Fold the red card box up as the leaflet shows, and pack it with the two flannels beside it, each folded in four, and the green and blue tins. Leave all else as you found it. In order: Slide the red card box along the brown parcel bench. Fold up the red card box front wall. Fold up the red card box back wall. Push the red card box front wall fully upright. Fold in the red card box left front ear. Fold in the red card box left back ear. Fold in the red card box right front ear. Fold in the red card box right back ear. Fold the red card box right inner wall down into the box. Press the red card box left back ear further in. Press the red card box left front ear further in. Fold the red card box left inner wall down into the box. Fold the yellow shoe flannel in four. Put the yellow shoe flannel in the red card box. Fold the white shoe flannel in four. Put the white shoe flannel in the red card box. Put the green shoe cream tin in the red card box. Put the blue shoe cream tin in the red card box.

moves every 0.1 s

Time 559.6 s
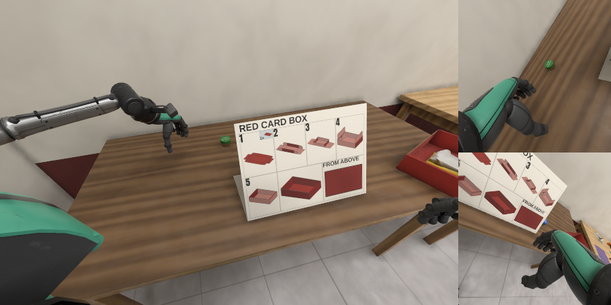C540 R593584282500600500509500600072t515503624i521590625m504591625r488591621l472592608e604580187 L451588373500600499466500406077t515499624i521408625m504408625r488407622l473410609e385535288 E525535

L526511543
L529512540
L532513537e536521533
L534515535e539517531
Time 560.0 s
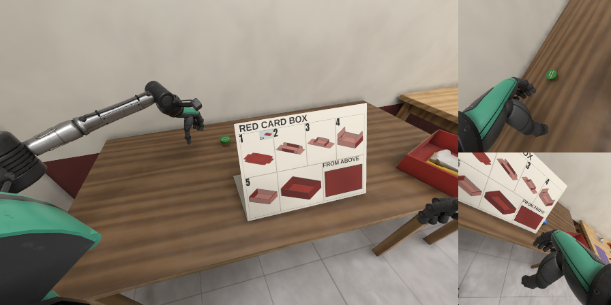C540 R593584282500600500509500600072t515503624i521590625m504591625r488591621l472592608e604580187 L463593390500600499466499406077t515499624i521408625m504408625r488407622l473410609e400547303 E525535

L536517533e541515528
L535519531
L533519529
L529520526
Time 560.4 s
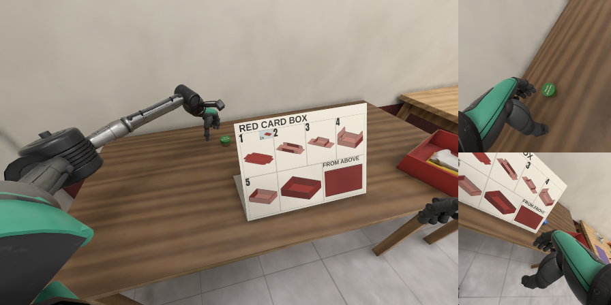C540 R593584282500600500509500600072t515503624i521590625m504591625r488591621l472592608e604580187 L478601404500600499466499406077t515499624i521408625m504408625r488407622l473410609e418553314 E525535

L526519523
L522518520
L518516517
L511510510
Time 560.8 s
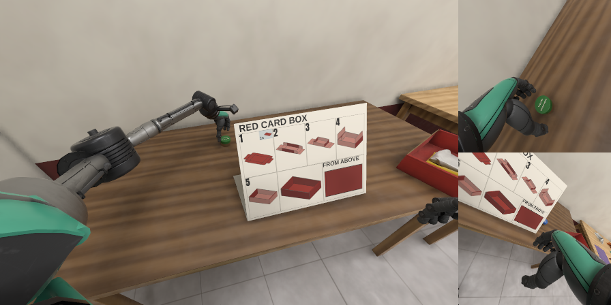C540 R593584282500600500509500600072t515503624i521590625m504591625r488591621l472592608e604580187 L488610413500600499466499406077t515499624i521408625m504408625r488407622l473410609e435556319 E525535

hold
hold
hold
L500506503
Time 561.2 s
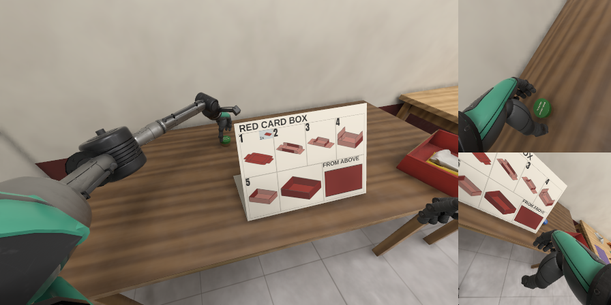C540 R593584282500600500509500600072t515503624i521590625m504591625r488591621l472592608e604580187 L489610414500600500466500406077t515499624i521408625m504408625r488407622l473410609e436556319 E525535

L501513505
L501517504
L500518503
L500517501
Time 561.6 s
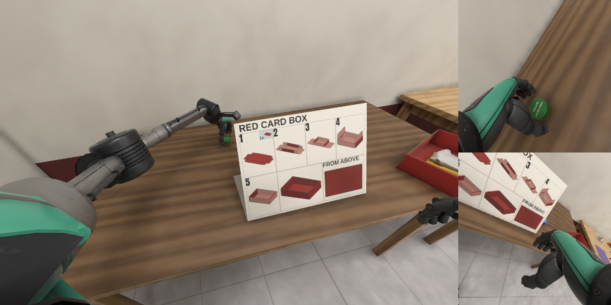C540 R593584282500600500509500600072t515503624i521590625m504591625r488591621l472592608e603580187 L489616415500600500466500406077t515499624i521408625m504408625r488407622l473410609e441558319 E525535

L500514500
L500508500
L500503500
hold
